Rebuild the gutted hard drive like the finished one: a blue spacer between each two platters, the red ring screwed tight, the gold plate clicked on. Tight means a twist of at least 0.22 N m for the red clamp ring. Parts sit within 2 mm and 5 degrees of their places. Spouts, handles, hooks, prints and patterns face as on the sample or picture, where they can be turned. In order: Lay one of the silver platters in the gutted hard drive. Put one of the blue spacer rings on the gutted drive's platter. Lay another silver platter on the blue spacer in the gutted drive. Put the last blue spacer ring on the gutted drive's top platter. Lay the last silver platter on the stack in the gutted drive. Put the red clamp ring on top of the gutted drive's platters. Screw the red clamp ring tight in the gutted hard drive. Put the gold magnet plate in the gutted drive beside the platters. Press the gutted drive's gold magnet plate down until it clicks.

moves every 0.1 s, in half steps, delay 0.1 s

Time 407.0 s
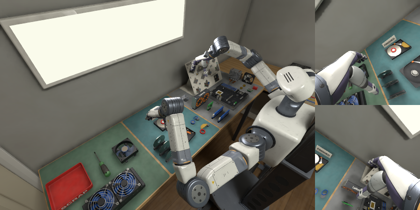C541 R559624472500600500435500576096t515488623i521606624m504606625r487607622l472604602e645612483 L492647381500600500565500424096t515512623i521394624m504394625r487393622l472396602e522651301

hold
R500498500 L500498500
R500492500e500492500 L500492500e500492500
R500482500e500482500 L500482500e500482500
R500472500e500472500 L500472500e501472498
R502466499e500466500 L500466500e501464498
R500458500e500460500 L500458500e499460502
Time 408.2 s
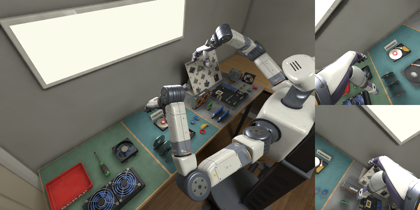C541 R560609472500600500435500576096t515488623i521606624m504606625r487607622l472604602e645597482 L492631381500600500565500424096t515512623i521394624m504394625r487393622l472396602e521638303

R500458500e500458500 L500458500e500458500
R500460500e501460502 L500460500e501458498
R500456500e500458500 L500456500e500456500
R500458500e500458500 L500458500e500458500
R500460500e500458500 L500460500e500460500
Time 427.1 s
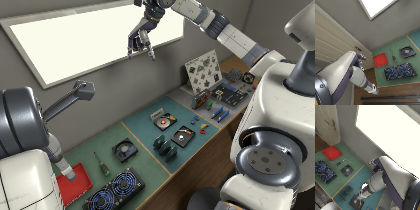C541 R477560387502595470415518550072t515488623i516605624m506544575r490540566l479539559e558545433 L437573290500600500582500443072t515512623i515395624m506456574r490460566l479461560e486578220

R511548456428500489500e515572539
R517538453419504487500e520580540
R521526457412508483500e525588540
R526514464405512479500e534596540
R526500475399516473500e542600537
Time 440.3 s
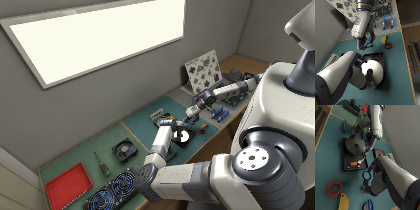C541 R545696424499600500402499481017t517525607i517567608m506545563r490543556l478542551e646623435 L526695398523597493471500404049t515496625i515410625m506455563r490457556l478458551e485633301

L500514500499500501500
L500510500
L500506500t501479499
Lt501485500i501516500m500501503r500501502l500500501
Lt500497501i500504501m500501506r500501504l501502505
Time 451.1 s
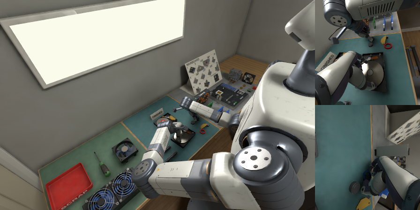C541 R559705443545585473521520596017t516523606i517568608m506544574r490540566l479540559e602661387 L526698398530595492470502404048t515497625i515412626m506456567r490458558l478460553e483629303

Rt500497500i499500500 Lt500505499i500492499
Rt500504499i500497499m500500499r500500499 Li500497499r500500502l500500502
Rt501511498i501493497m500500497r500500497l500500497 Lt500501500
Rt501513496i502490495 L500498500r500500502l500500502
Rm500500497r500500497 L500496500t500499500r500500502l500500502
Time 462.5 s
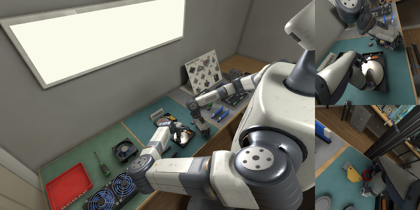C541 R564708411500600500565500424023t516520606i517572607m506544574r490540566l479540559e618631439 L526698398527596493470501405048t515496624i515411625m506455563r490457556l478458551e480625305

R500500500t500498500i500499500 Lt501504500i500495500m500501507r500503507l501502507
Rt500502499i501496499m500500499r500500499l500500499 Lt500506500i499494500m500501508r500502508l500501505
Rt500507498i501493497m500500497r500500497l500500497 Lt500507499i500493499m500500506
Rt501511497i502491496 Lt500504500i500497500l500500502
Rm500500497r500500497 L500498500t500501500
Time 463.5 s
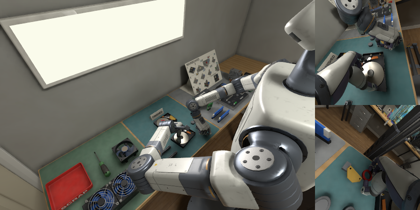C541 R564708410500600500565500424020t517522607i517570608m506544568r490540560l479541554e618631439 L526697398527596493470501404056t515502624i515405625m506457574r490460566l478461559e480625305

Ri502489495m500500497r500501497l500500498 L490474490
L477482478
R500498500m500500497l500501498 L456484462e473480458
R500494500 L439480445e467474441
R500480500m500501498r500501499 L427480434501500501500e468472423
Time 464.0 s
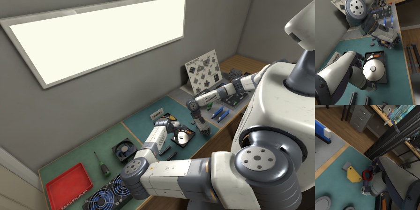C541 R564707411500600500565500424020t517522607i518570608m506544564r490541557l478541552e618631439 L519691393526596493471501404056t515502624i515405625m506457574r490460566l478461559e476621300

R499468499 L427480428506500505500e475474413
R490458496500498500500 L429482424514500511500e479474400
R477456492500492500500r499502499 L431484418520500516500
R451466484500484500500 L431488416525500521500
R429480474499476499500 L431488416526498522500
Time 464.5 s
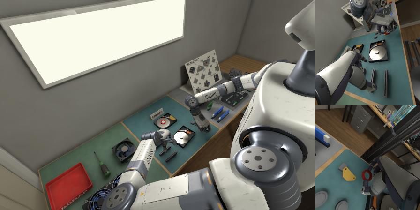C541 R561699410500600500568500427020t517522607i518570608m506545563r490542556l478541551e617629441 L501686374517598504470509405056t515502624i515405625m506457574r490460566l478461559e470615277

R410492467499472499500 L435492417526498522500
R404496464500468500500e385514474 L441492425525500521500
R404500464501468501500e378496478 L456494442520500516500
R411502469501470501500e381480481 L469496463513500510500
R424506475500476500500e402484476 L485500483506500505500
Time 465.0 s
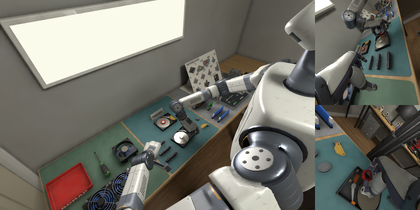C541 R538697401500600500584500447020t517522607i518570608m506545563r490543556l478542551e592632436 L486684357500597524468523408056t515502624i515405625m506457574r490460566l478461559e473608251

R437510482500480500500e423492471 L493500496501500501500
R459510486500486500500
R474506489501490501500
R489502495
hold
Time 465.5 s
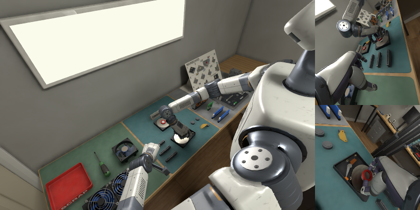C541 R526699397500600500591500459020t517522607i518570608m506545563r490543556l478542551e574630430 L485684355499597526468524408056t515502624i515405625m506457574r490460566l478461559e474608248

hold
hold
hold
R500500500 Lt505497501i500497499m500500501
Lt532478500i502486496m500501515r500500505l501500501
Lt554451487i506467486m498471545r498493532l500500517
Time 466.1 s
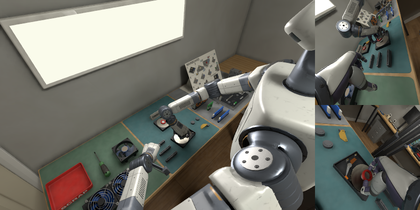C541 R526699397500600500591500459020t517522607i518570608m506545563r490543556l478542551e574630430 L485684355499597526468524408056t516502625i515405625m506457575r490460566l478461559e474608248

Lt552428468i509460477m497419544r494453553l493478541
Lt519419454i509469479m499397516r490408535l483436537
Rt502511496 Lt489436459m501420488r493403500l479420510
Li503493492l486441490
Lt487488493i502498498m500493494l496476487
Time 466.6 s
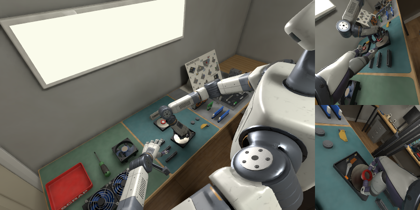C541 R526699397500600500591500459020t517522607i518570608m506545563r490543556l478542551e574630430 L485684356499597526468524408035t572410582i525361601m504360615r481379616l464406603e474608248

Lt495502505i502506506m500523513r501505504l500497498
Lt494511513i502514513m500579512r504554521l503523513
Lt486518517i502526519m501604473r508597497l512565506
Lt478518514m501579441r508592456l517578474
Lt481514507r510552441l514555453
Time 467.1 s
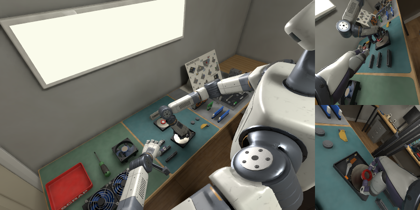C541 R526699397500600500591500459020t519522607i518570608m506545563r490543556l478542551e574630430 L485684355499597526468524408000t552407587i528372611m505428621r480412620l464408604e474608248

Lt488508503i500508504r504512462l507519459
Lt496503500i500506503m500499493r498501488l503501484
Lt499502501r499499494l501499495
R500502500 L509504503l501499497
R500504500499500501500 L521508506t500501500
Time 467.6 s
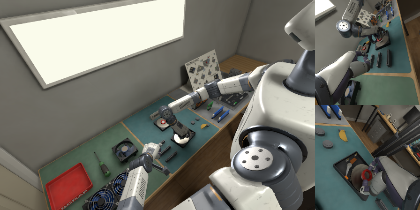C541 R526699397500600500591500459020t519522607i518570608m506545563r490543556l478542551e574630430 L485684355499597526468524408000t533421594i529390621m505460564r490463562l478463557e474608248

R500508500 L544520511t500501500
R503512500499500501500 L570530519
R503514500499500501500 L591540526
R503514500t499511497 L601544530
R500510500 L596544530
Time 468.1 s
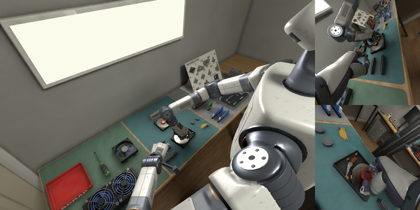C541 R526701397499600499591501459020t519522607i518570608m506545563r490543556l478542551e574631429 L498690359500597526468524408000t533422595i529390622m505459564r490462559l478463555e477617251

R500508500 L586544532
R500506500500526500500t500512496i501488495 L566544529501502501500
R497504500499574499500i501488496 L542542526
R497504500497612500500 L522536518
R497504500497626500500 L507528510
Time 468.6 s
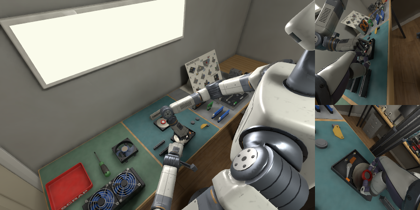C541 R526703397499600499580501440020t518523607i517570607m506545562r490543556l478542551e578632430 L517701366500597526467524409000t533422595i529390622m505459564r490462559l478463555e489635257

R499504501497628500500 L501520501
R499504501497630497500e615514515 L499514499
R499504501496630499500 L499512499
R500504503497628500500 L499510499
R500504503497624500500 Li500503501
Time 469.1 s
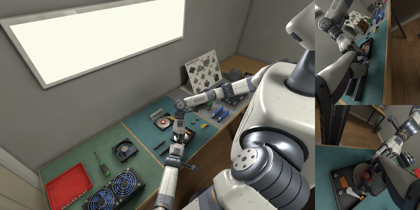C541 R526703398499600499483499401020t517523606i517570608m506545563r490543556l478542551e604637434 L518704368500596528467526409000t533422595i529388620m505459564r490462559l478463555e490637258

R500504503497616500500 Li500504501
R500504503497612500500 Li500505502
R500504500497608500500e573548426
R500504500497606500500
R499504499497610500500 Li500506502
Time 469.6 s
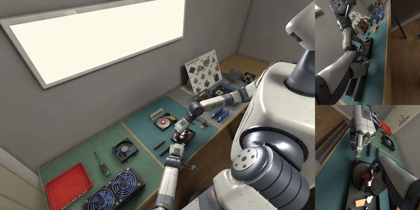C541 R526703398499600499408499461020t517523606i517570608m506545562r490543556l478542551e627642426 L518705368500596528467526409000t533422595i529388620m505459564r490462559l478463555e490637258

R500504500499618499500 Li500507502
R500504500499624499500
R503504500499628499500e469552308
R504504498500630497500e443530380 Li501507503
R501504499498630496500e420518457
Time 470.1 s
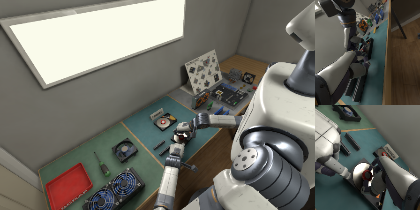C541 R526703398498600498418499558020t516523606i517570608m506545563r490543556l478542551e630659384 L519704368500596528467526409000t533422595i528389620m505459564r490462559l478463555e490637258

R501504499500630497500e402514490
R501504499500628497500t501510497e391510461 Li500508503
R501502499500598497500t500505499i501494498 Li500508503
R500498497500550497500t499500500i500501500 Li500508503
R500498500t499497500i499502500
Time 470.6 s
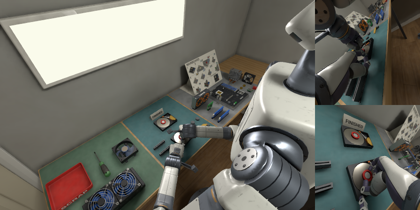C541 R527703398498600499509501600020t517523607i517570608m506545563r490543556l478542551e609662373 L518704368500596528467527409000t533422595i529389621m505459564r490462559l478463555e490637258

R501498501500504500500t498495500i499504500 Li499509503
R501500501t499496500 Li499509503
Rt500498500i500503500m500500501r500499501l500500501
Rt501500500m500499505r500498504l500499504 Li500509503
Rm500499506l500499503
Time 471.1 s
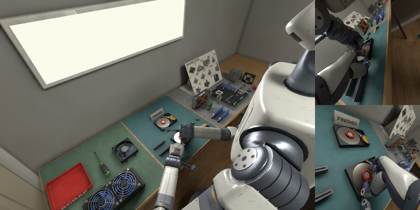C541 R527703398499600500517501599026t515518607i516574608m506545563r490543556l478542551e607662371 L519704368500596528467527409000t533422595i529390621m505459564r490462559l478463555e490637258

Rm500500506r500499507l501498505
R499500501m500500506l501500503
R497498500501498499500m500500506l500500503
R496498502503468497500r500500502l500500502
R497500503501422499500r500500502e563498573
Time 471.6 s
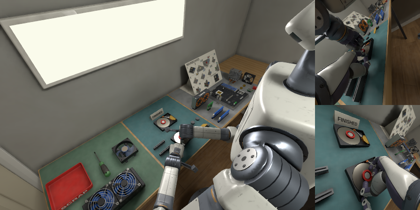C541 R527702398499600500516500599026t516519607i516575608m506544572r490541564l478540557e606662371 L518704368500596528467527409000t533422595i529390621m505459564r490462559l478463555e490637258

R500502503500386500500
R501500501500374500500l501500501e593472635
R499500501500372500500r500499501 Li499510503
R497500503499372501500
R497500500497372500500l500499501e534418665
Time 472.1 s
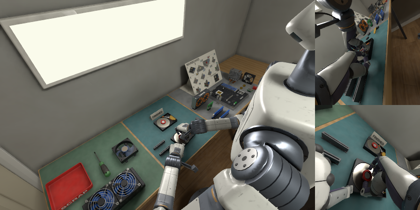C541 R527702398500600501433499574026t516519607i516575608m506544574r490541566l478540559e624657397 L519704368500596528467527409000t533422595i529390621m505459564r490462559l478463555e490637258

R497498500497374500500
R499498501497380500500
R497498503497392503500
R497498503499402501500l501500500
R497498503497410500500
